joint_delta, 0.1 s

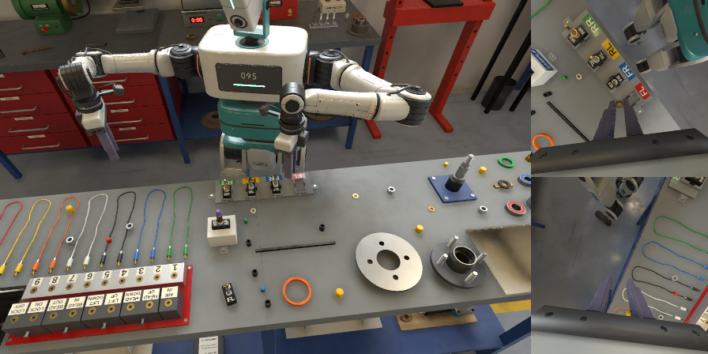R joints 88 82 -67 115 98 -109 96, 359 -403 142, 0 0 -100, 88 48 0, 34. L joints 97 45 -83 128 -79 96 -21, 333 152 103, 0 1 -100, -97 26 0, 18. Torso joints 351. Base. Camera 1007 204 797, -67 -13 -73, -16 99 -3

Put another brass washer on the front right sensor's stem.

R499501500501500501500500 L505431488483497480550483 B500500500
